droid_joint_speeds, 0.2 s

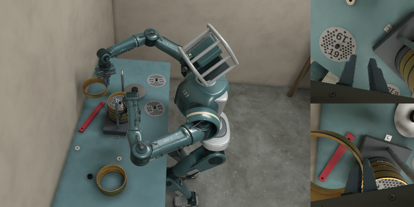R joints 107 26 -110 68 -71 85 -82, 572 -181 204, -1 0 -100, -87 -50 1, 5. L joints 91 36 -86 116 93 -94 112, 385 106 183, 0 0 -100, 53 -85 0, 23. Torso joints 325. Base. Camera 265 1007 1353, 0 -67 -74, -100 -6 5

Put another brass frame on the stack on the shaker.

[0.13, -0.22, 0.12, 0.21, 0.08, 0.09, 0.43, 1.00, -0.17, 0.73, -0.01, 0.13, -0.17, 0.09, -0.39, 0.79, 0.000, 0.000, 0.000, 0.00]
